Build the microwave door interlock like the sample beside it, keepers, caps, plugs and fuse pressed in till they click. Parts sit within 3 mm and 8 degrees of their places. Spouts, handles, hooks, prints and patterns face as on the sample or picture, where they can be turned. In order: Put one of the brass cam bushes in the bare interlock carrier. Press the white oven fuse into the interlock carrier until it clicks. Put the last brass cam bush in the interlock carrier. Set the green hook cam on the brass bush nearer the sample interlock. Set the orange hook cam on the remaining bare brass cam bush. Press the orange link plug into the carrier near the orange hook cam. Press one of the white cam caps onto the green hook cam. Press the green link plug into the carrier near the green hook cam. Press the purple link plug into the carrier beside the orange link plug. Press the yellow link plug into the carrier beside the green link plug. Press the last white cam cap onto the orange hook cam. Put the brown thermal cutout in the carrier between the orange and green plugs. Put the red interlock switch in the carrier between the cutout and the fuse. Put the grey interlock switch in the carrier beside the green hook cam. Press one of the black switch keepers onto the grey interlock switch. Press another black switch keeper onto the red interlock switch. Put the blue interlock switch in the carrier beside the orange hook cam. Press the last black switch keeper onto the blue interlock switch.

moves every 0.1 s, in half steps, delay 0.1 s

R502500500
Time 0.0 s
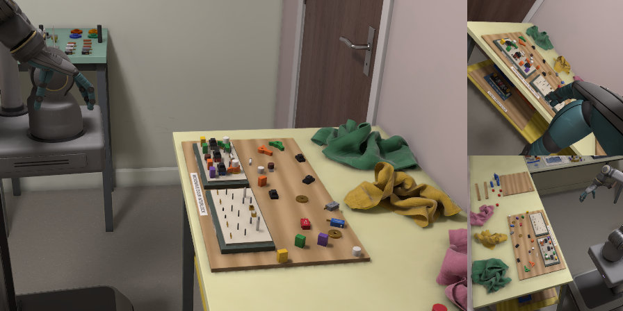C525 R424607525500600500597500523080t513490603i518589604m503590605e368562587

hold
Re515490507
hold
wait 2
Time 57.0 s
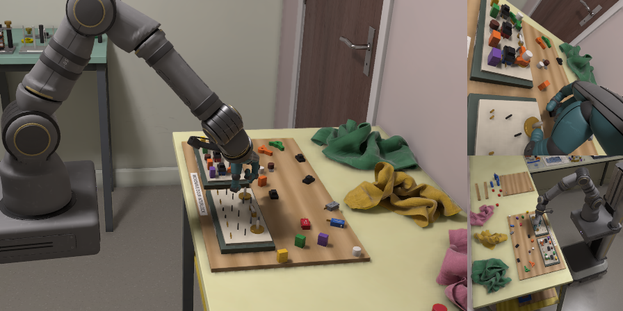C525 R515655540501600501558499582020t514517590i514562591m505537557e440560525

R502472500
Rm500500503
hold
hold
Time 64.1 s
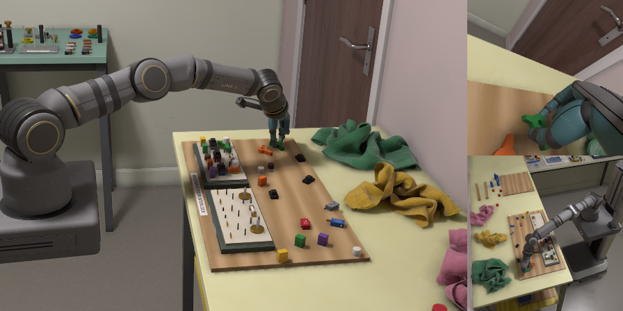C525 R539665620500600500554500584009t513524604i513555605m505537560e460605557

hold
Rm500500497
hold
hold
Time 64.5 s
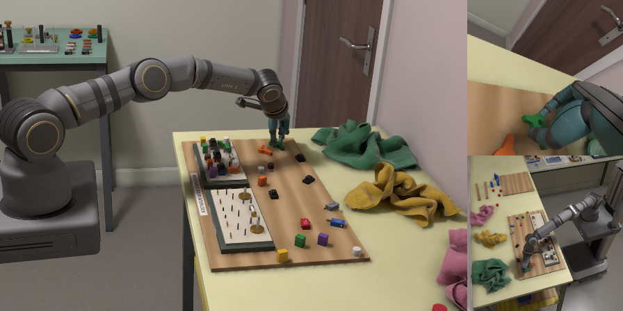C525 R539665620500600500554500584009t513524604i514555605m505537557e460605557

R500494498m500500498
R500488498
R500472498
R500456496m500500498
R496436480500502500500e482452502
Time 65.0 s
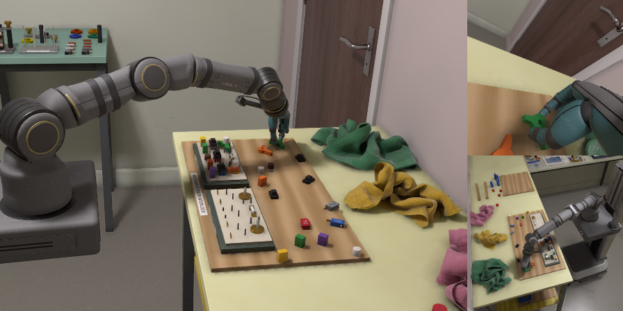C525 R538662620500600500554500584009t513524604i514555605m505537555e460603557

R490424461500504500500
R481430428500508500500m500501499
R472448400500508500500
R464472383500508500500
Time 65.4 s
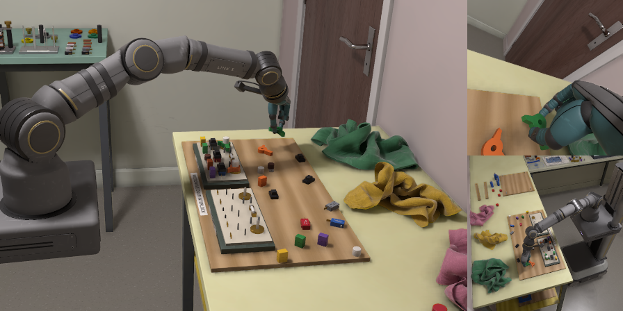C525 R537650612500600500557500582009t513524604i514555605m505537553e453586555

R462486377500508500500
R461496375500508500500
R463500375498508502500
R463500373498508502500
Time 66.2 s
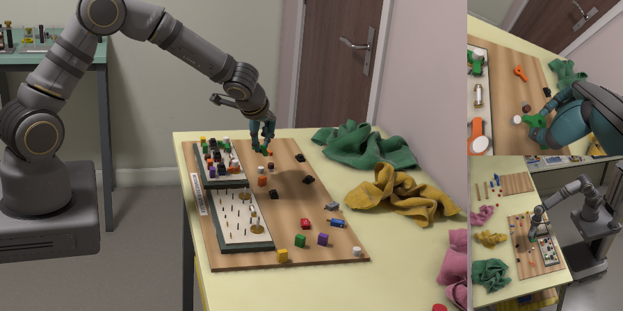C525 R523648568500600501565499576010t513524604i514555605m505538553e440562535

R466504379498508502500
R469510389498508502500
R472516404500508502500
R481524430500508500500
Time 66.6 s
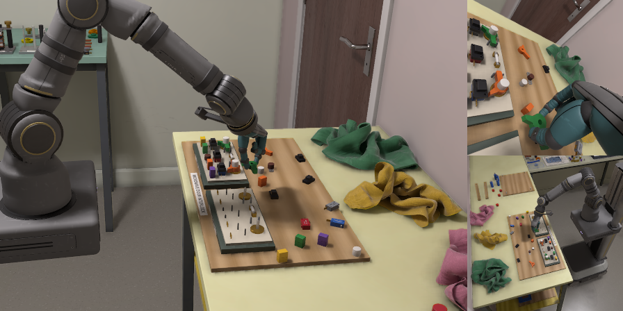C525 R517649548500600500568500573010t513524604i514555605m505538553e436558527

R487528453500506500500
R493520475498504500500t502510498
hold
hold
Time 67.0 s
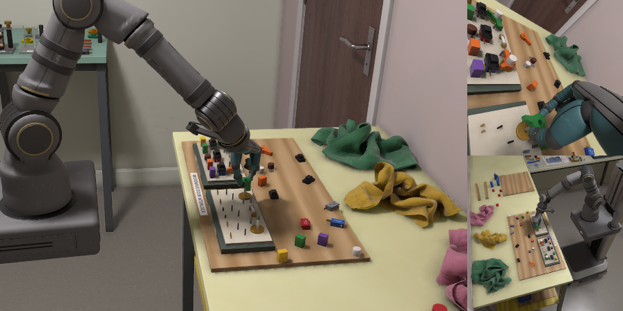C525 R515653539500600500571500570010t513524604i514555605m505538553e437558526

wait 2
R502500500
hold
R502504500500498500500
R502506500502494500500
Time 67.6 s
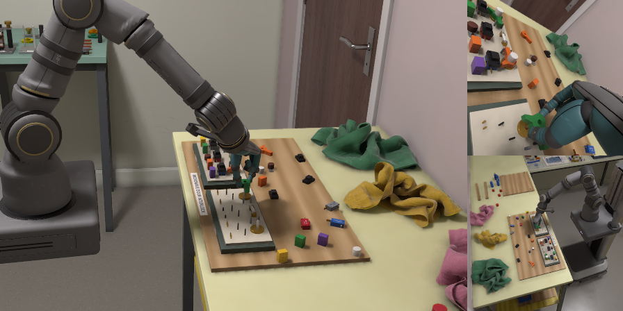C525 R515653539500600500571500570010t514524604i514555605m505538553e437559526

R502508500
R502508500
R502508500
R500508500
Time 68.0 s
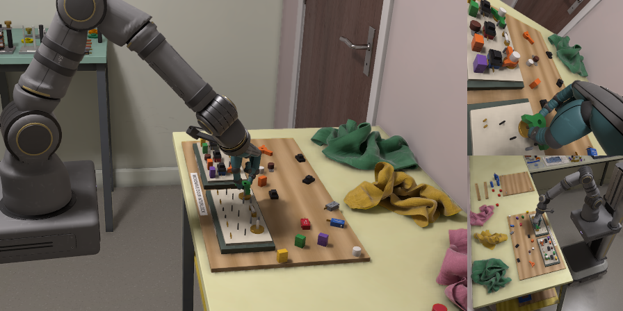C525 R515654539500600501569499572010t514524604i514555605m505538553e438559526

hold
hold
hold
hold
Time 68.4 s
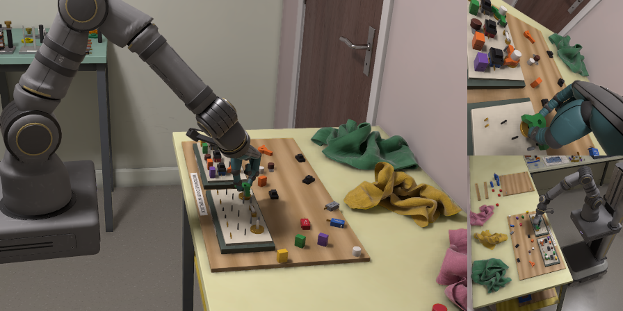C525 R515655539500600501569499572010t514524604i514555605m505538553e439559526

hold
R502504500
R502508500
R500512498
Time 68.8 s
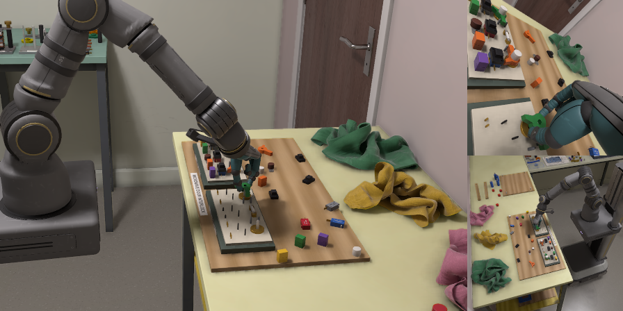C525 R515656540500600501569499572010t514524604i514555605m505538553e439560526

R500514498
R500514498
R500512500
R500508500
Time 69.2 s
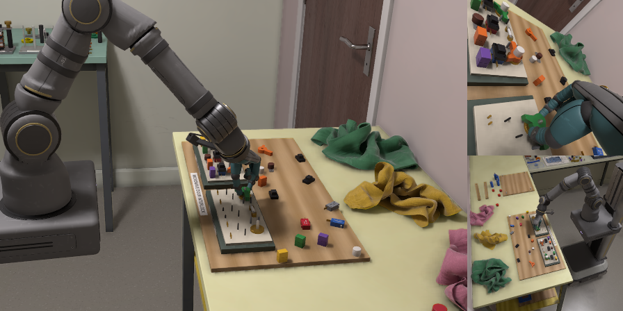C525 R515658539500600501569499572010t514524604i514555605m505538553e441560526

hold
hold
hold
Rt500508498i500493498
Rt500503500i500498500
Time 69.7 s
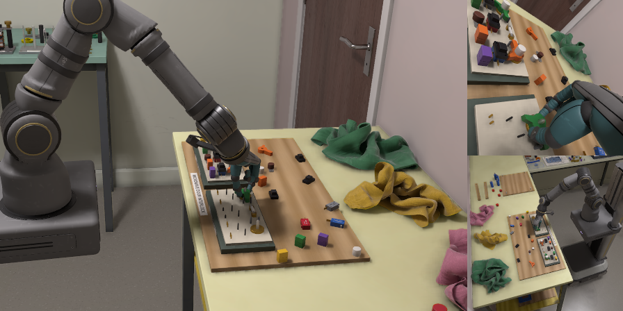C525 R515659540500600501569499572010t514524604i513555605m505538553e441561526

Rt500499500i500501500
Rt500499500i501501500
Rt500498500i500501500
Rt500498500i500502500
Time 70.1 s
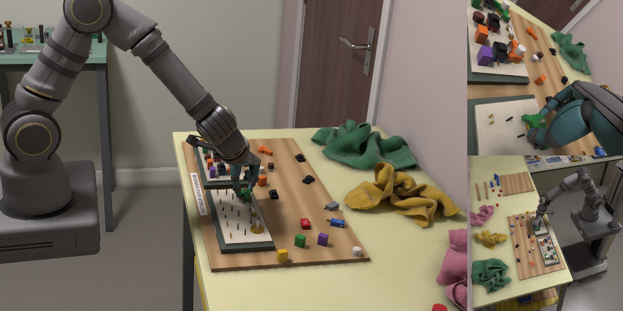C525 R515659540500600501569499572012t513522605i513557605m505538553e441561526

hold
Rt500498500i500501500m500500501
Rt500498500m500499505
Rm500498506
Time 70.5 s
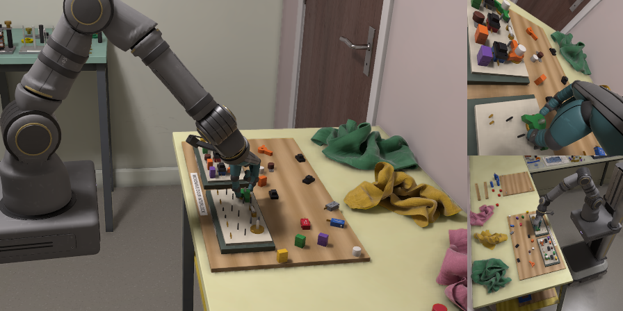C525 R515659540500600501569499572015t513520605i513559605m505537554e441561526

R502496498i500501500m500499506
R502480498m500500505
R502460504
R505446530500508500500
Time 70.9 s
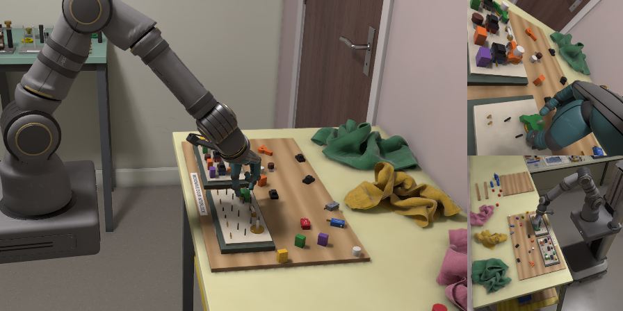C525 R515656540500600501569499572016t513519605i513560605m505536561e439560526

R512446559500518500500
R517458591500524500500m500500501
R521474608500526500500
R522488618500526500500
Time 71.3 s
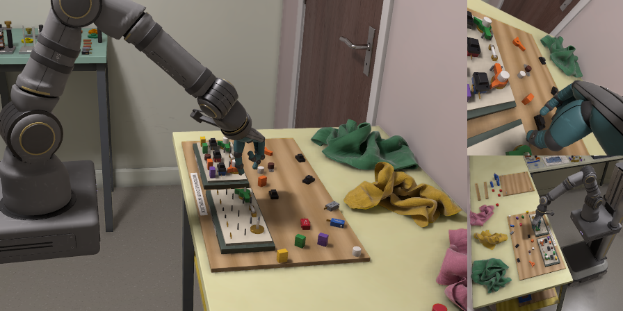C525 R518648553500600500577500563016t513519605i513560605m505536562e434558529

R524496620500526500500e501520568
R524498620500526500500
R524498622500526500500
R522498622502526500500
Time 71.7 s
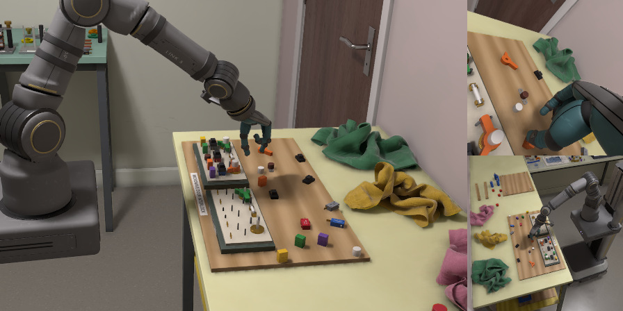C525 R522648574499600500586501550016t513519605i513560605m505536562e435563543

R522500620502526500500
R522508618502526500500
R523516612500526498500
R520528598500526498500
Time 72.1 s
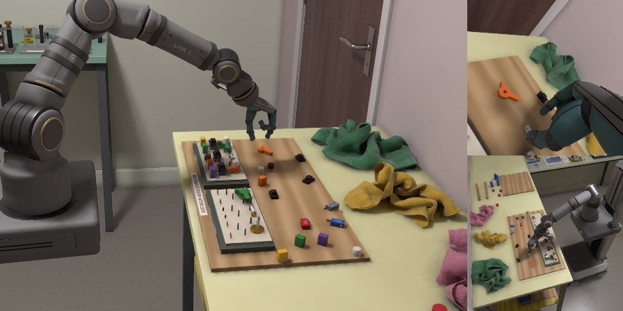C525 R526649596499600500593501536016t513519605i513560605m505536562e434574560

R516538581500528498500
R509544551502528500500
R505542528502524500500
R503528510502516500500
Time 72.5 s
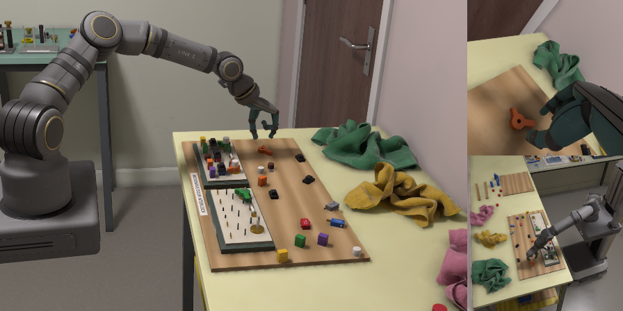C525 R528656607499600500598501521016t513519605i513560605m505536562e433587570

hold
R500504500
hold
hold
R500512504t499497500i499502500e499514508
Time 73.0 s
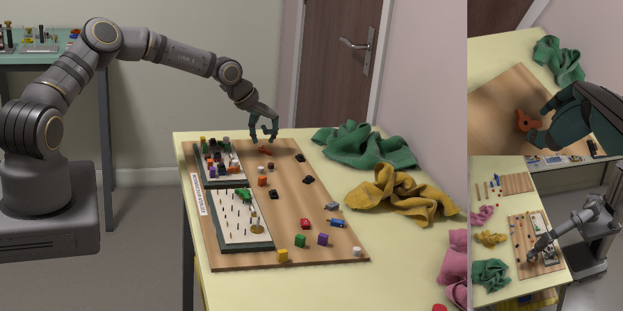C525 R528658608500600500598500517016t513519605i513560605m505536562e433589571

R499524510500498500500
R499530510t500498500
R501524506t500499500i500501500
R502518500
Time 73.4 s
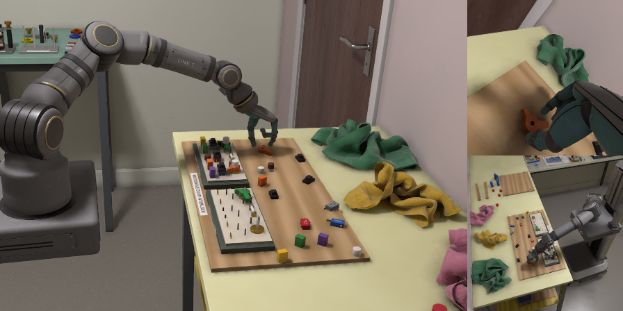C525 R528662609500600500598500518019t513517605i512562605m505536562e434592573

R502516498
hold
hold
hold
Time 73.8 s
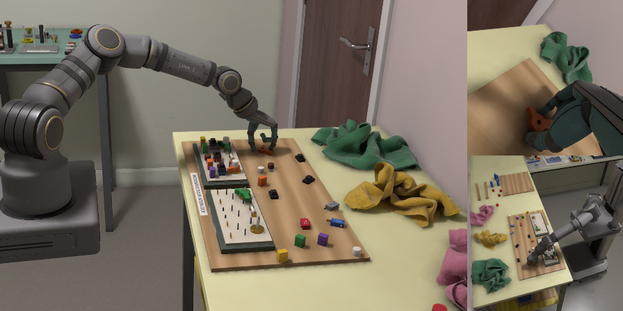C525 R528665609500600500598500518020t513517605i513562605m505536562e434593573

hold
Rt500506500i500496500
hold
Ri500496500
Rt500505500i500496500
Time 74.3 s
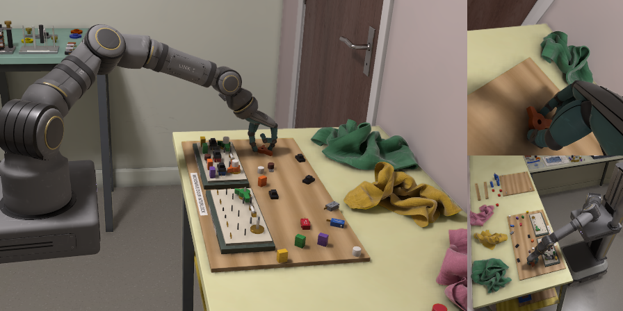C525 R528665609500600500598500518013t513522605i513559605m505536562e434593573

Rt500504500i500496500
Rt500504500i500495500
Rt500502499i500497499
Rt500507498i501493498m500500498
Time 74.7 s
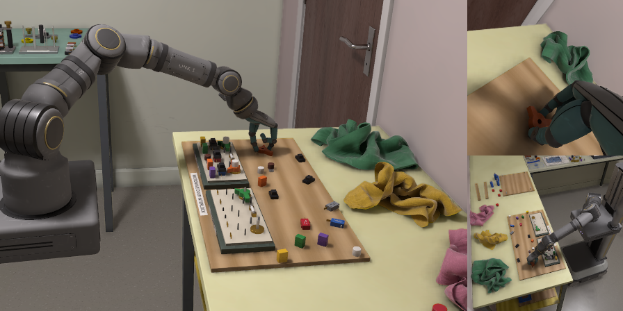C525 R528664610500600500598500518010t513523605i513557606m505536562e434593573

Rt501511497i502490497m500500497
hold
Rt501511497i501490497m500500497
Rm500500497
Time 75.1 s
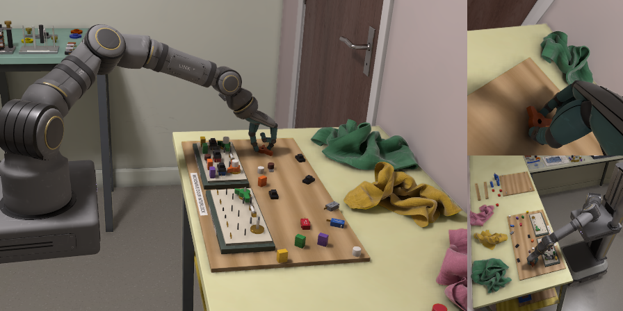C525 R528665610500600500598500518009t513524604i513556605m505536559e434593573

hold
Rm500500497
hold
hold
R500494498m500500498
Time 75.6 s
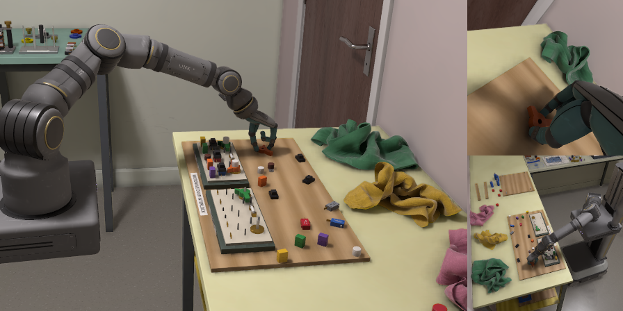C525 R528665610500600500598500518009t513525604i512556605m505536555e434593573

R500488498
R500472498
R500458498500496500500m500501499
R501448494500484500500
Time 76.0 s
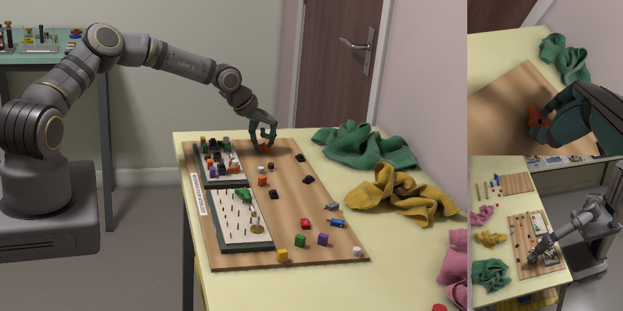C525 R528661610500600500598500519009t513525604i512556605m505537554e433591572

R500444484500470500500
R501448466500460500500
R497454450500456500500
R498464436500454500500
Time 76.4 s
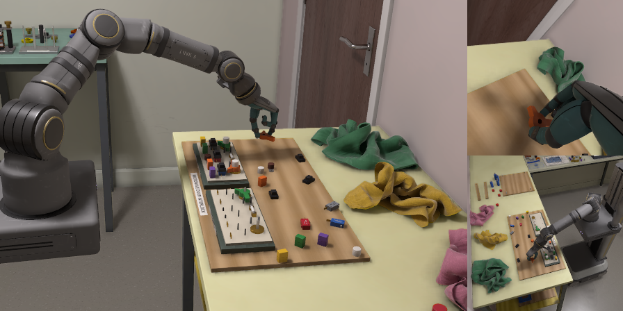C525 R528652605500600500592500539009t513525604i512556605m505537553e436580564

R495472430500454500500
R496482424500454500500
R496488422500454500500
R496492422500454500500e527472431
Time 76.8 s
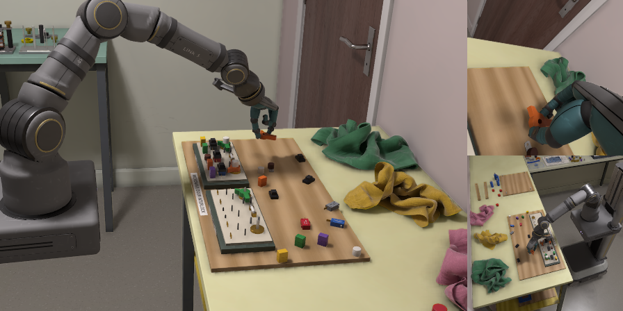C525 R527648592500600500578500563009t513525604i512556605m505537553e441569549

R494496422500452500500e524482439
R494498424500452500500
R496500422500454502500
R496500422500454502500
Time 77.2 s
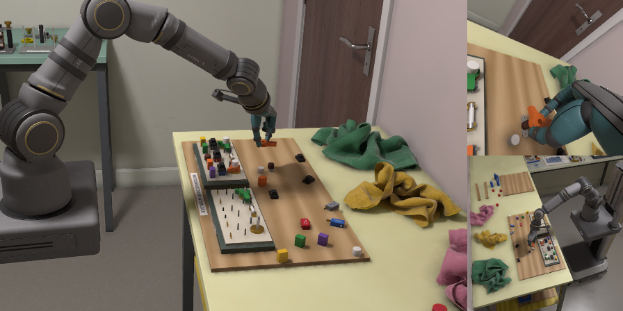C525 R526648579500600500557500582009t513525604i512556605m505537553e445567539

R496500422500454502500
R496500422500454500500
R496500422500454500500
R496500422500454500500
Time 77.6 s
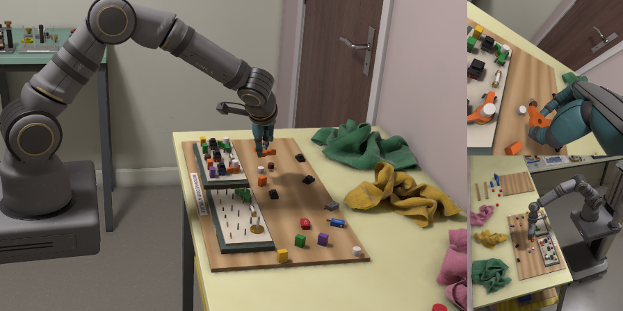C525 R525648565500600500532500595009t513525604i512556605m505537553e449568532

R496500422500456500500
R496500422500456500500
R494498422500456500500
R494500422500454502500
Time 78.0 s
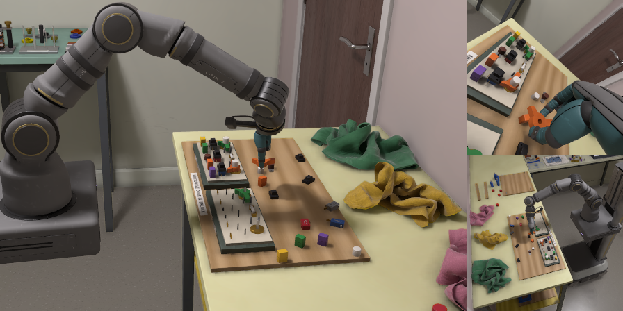C525 R524648551501600500504500600009t513525604i512556605m505537553e454570527

R494500422500454502500
R496500422500454502500e532530481
R496500422500456500500
R496500424500456500500
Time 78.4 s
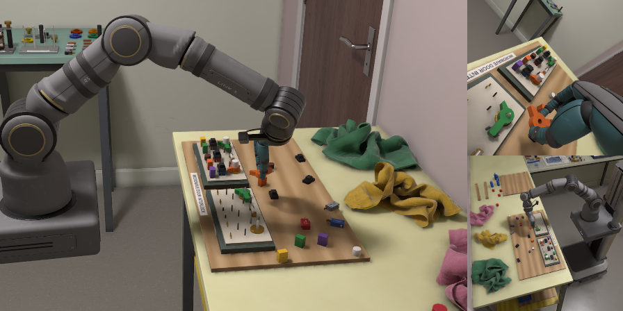C525 R523648538500600501476499597009t513525604i512556605m505537553e460575522

R494500424498456500500
R494500424498454500500
R494502424500454500500
R496504424500454500500
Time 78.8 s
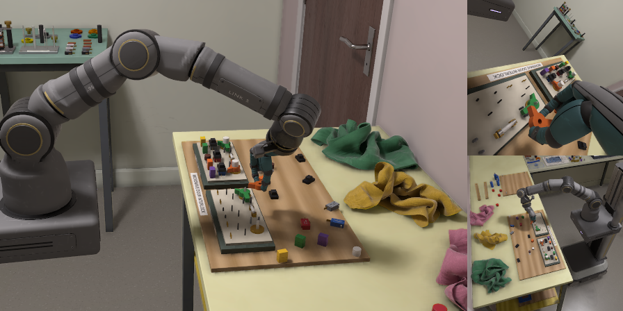C525 R522648524500600500450500587009t513525604i512556605m505537553e464581518

R497506426500456500500
R495508434498456500500
R496510442500454500500
R497512452500454500500
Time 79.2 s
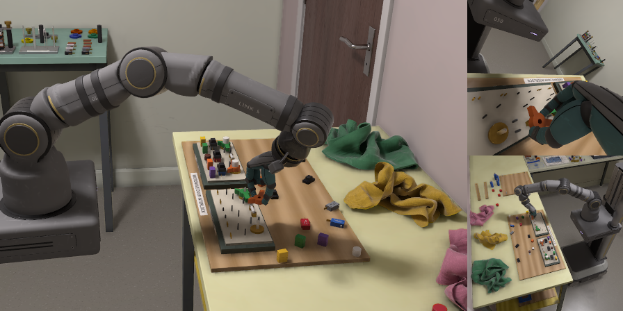C525 R522649512500600500428500570009t513525604i512556605m505537553e468587513

R498516460500454500500
R497518472498456500500e513528491
R498520482498458500500t500510497e509524491
R499512492500470500500e505514493
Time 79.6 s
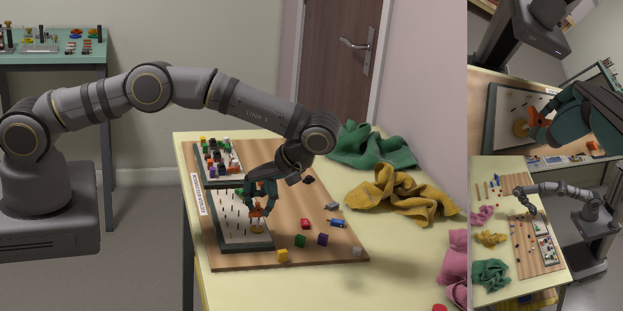C525 R521652506500600500412500548009t513525604i512556605m505537553e470593511

hold
R500500500500496500500
hold
hold
hold
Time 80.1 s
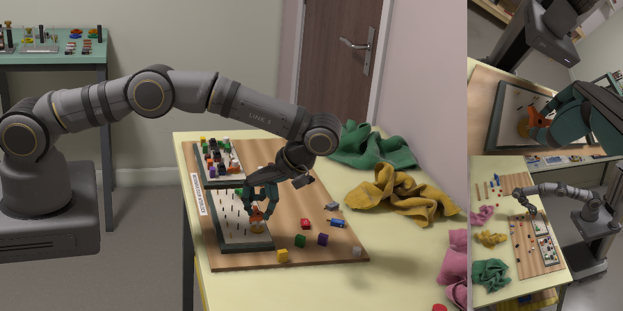C525 R521653506500600500409500542009t512525604i512556605m505537553e471594511

R502502500500502500500
R502504500500504500500
R502506500500504500500
R500508500
R500508500
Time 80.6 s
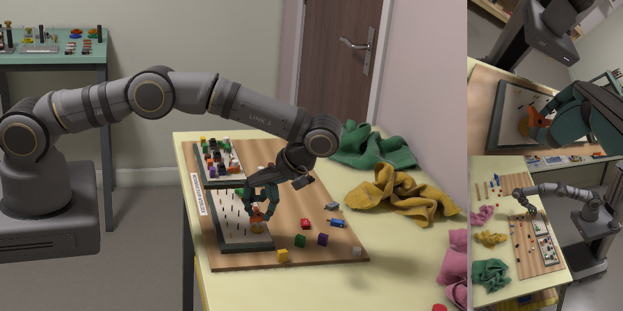C525 R522654506500600500410500543009t512525604i512556605m505537553e471594511

R500508500
hold
hold
hold
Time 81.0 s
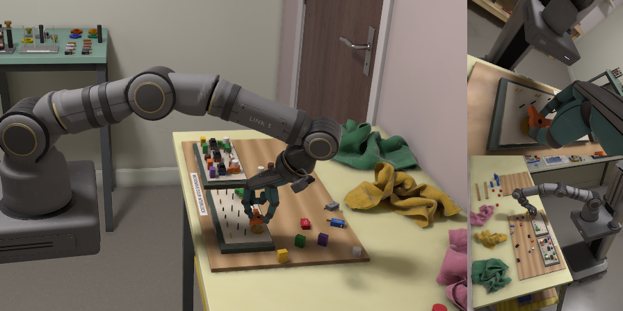C525 R521655506500600500410500543009t512525604i512556605m505537553e471595511

R500504498
R500510498
R500514500
R500514500
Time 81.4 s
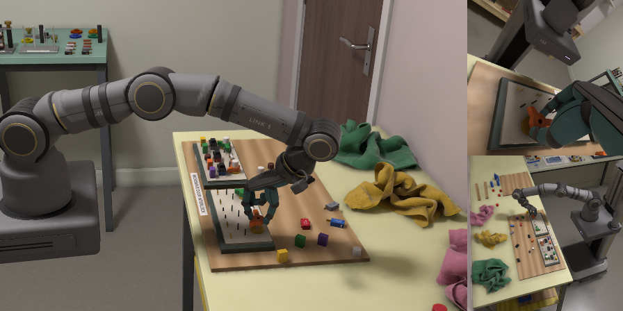C525 R521656506500600500410500543009t512525604i512556605m505537553e471595511

R500512500
R500512500
hold
hold
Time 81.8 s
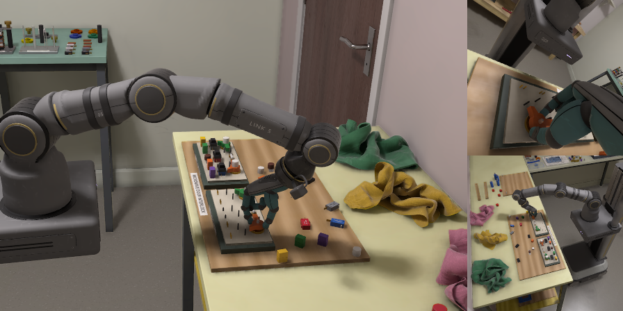C525 R521659506500600500410500543009t512525604i512556605m505537553e472596511

hold
hold
Rt500505499i501495499
Rt500501500i500499500
Rt500499500i500501500
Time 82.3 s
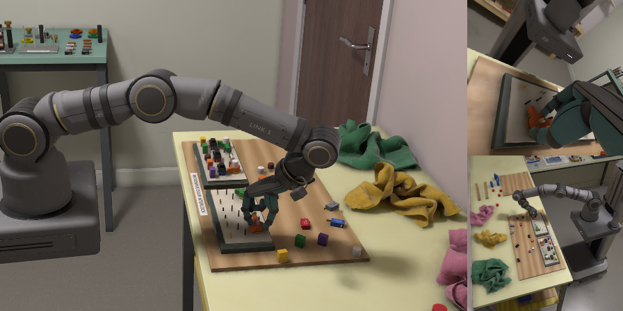C525 R521659506500600500410500543010t512524604i513556605m505537553e472596511

Rt500498500i500502500
Rt500498500i500502500
Rt500498500i500502500
Rt500497500i500501500m500500501
Rm500499505
Rt501498500m500500505
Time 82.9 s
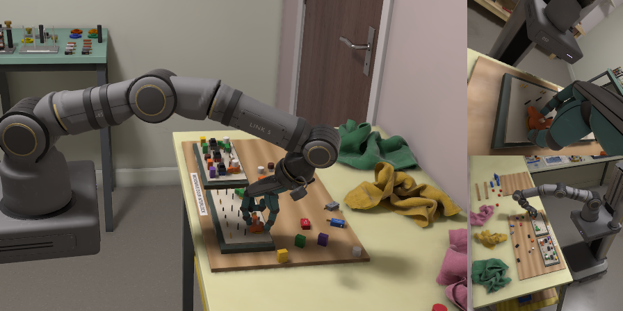C525 R521659506500600500410500543015t512520604i512560605m505537555e472596511

Rm500500505
R500490500t501499500m500500505
R500472500m500499503
R500458500m500500502
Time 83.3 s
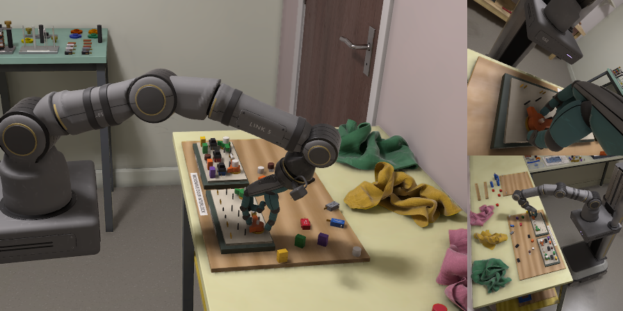C525 R521657506500600500410500543016t513519604i512560605m506536561e471595511

R500452498m500500501
R500462498
hold
R500492500
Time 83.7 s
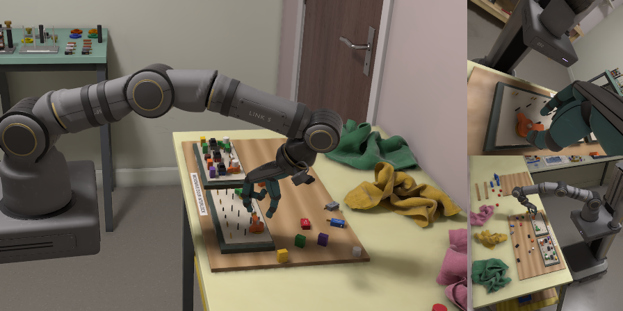C525 R521650506500600500410500543016t513519604i512560605m506536562e470593510

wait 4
R500500500
hold
hold
Rt500499500i500502500m500500501
R500500500t500493501i501509502m499501510
Rt500483501i500518501m498510528
Rt500475500i503523500m497535540
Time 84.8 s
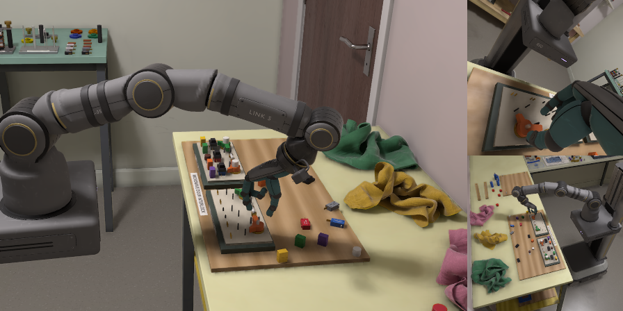C525 R522650506500600500410500543023t513515605i513566607m505536568e471593511

Rt500477498i503520497m498546532
Ri505512498m500542515
Ri503505499m501525502
hold
